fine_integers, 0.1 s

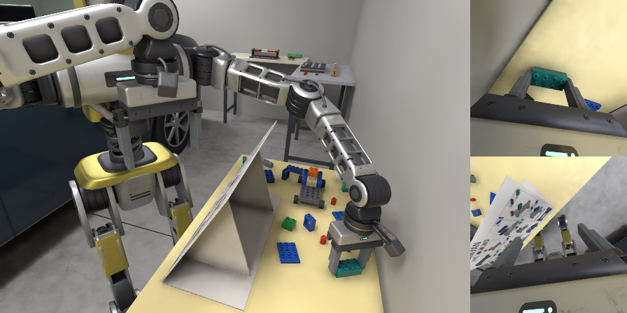R 340 -35 321, 0 0 -100, 0 -100 0, 110. L 551 298 19, 0 0 -100, -44 -90 0, 62. Base. Camera 751 -199 532, -71 54 -45, 60 80 3
33969,-3520,32095,-31409,17,1,11000,55052,29773,1921,-30618,7022,38,6236,0,0,0

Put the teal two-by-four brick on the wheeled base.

33968,-3519,32095,-31409,16,0,11000,55052,29773,2521,-30614,7017,41,5036,-11,-6,0
